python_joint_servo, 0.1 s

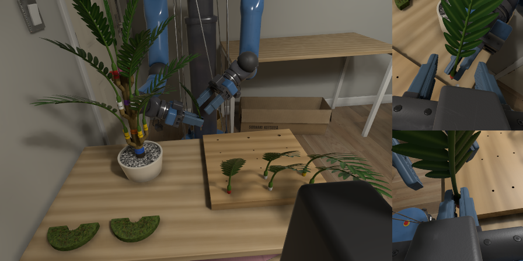R joints 11 14 85 67 -100 -84, 527 -97 820, 6 91 -40, 100 -7 -1, 10. L joints -18 8 109 41 -75 -45, 521 -78 876, 32 -78 -54, -92 -38 0, 58. Torso joints 578. Base. Camera 1266 -165 1264, -84 6 -55, 11 99 -6
right.servo_j([0.193, 0.240, 1.482, 1.173, -1.747, -1.472])
right.gripper.move(0.010)
left.servo_j([-0.316, 0.138, 1.896, 0.720, -1.318, -0.778])
left.gripper.move(0.058)
torso.move(0.578)
base.move(0.000, 0.000, 0.000)

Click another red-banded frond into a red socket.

right.gripper.move(0.000)
left.servo_j([-0.270, 0.124, 1.987, 0.772, -1.366, -0.762])
left.gripper.move(0.076)
